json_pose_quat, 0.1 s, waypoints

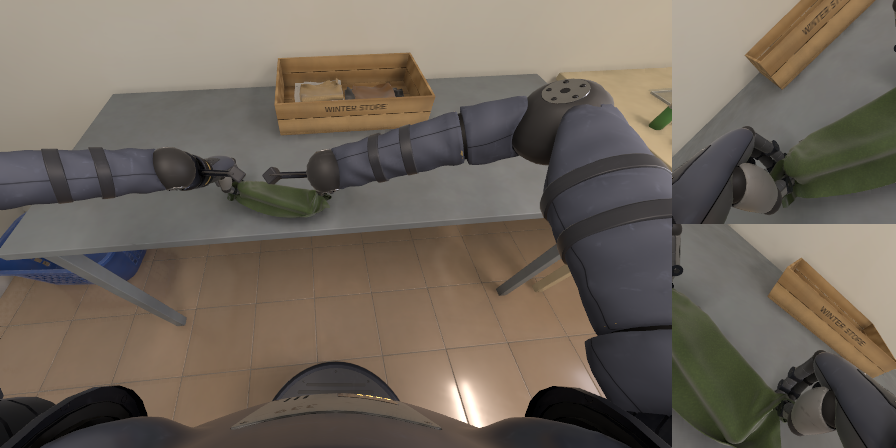R 573 39 52, 8 1 -100, 99 7 8, 0, tips 14 47 121, 22 58 126, 4 55 125, -12 50 122, -27 53 109. L 578 258 52, 8 -1 -100, -99 8 -8, 0, tips 17 -46 121, 22 -61 125, 4 -59 125, -13 -54 122, -28 -56 110. Base. Head 0 55. Camera 123 0 555, 57 0 -82, 0 -100 0
{"right": {"position": [0.573, 0.039, 0.052], "rotation": [0.027, 0.682, 0.731, 0.031], "gripper": 0.000, "thumb": [0.014, 0.047, 0.121], "index": [0.022, 0.058, 0.126], "middle": [0.004, 0.055, 0.125], "ring": [-0.012, 0.050, 0.122], "little": [-0.027, 0.053, 0.109]}, "left": {"position": [0.578, 0.258, 0.052], "rotation": [0.028, -0.678, 0.734, -0.032], "gripper": 0.000, "thumb": [0.017, -0.046, 0.121], "index": [0.022, -0.061, 0.125], "middle": [0.004, -0.059, 0.125], "ring": [-0.013, -0.054, 0.122], "little": [-0.028, -0.056, 0.110]}, "base": [0.000, 0.000, 0.000], "head": [0.001, 0.960]}

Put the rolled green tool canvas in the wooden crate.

{"right": {"position": [0.574, 0.038, 0.053], "thumb": [0.018, 0.065, 0.112], "index": [0.020, 0.041, 0.119], "middle": [0.005, 0.049, 0.122], "ring": [-0.012, 0.051, 0.122]}, "left": {"position": [0.580, 0.258, 0.054], "rotation": [0.028, -0.677, 0.734, -0.032], "thumb": [0.018, -0.062, 0.113], "index": [0.020, -0.045, 0.119], "middle": [0.004, -0.053, 0.122]}, "head": [0.001, 0.962]}
